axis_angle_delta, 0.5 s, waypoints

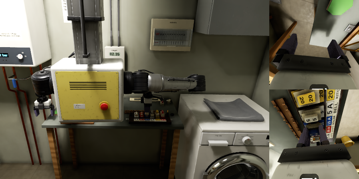R 334 -323 75, 0 0 -100, -100 5 0, 29. L 327 394 55, 0 0 -100, 0 -100 0, 94. Base. Camera -829 -147 698, 93 -7 -37, -6 -100 2

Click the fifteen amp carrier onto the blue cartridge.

right position: 0.0 0.0 -0.6; rotation: 0.94 0.00 0.33 0.1; gripper: 2.0
left position: 0.0 0.0 0.0
base: 0.0 0.0 0.0
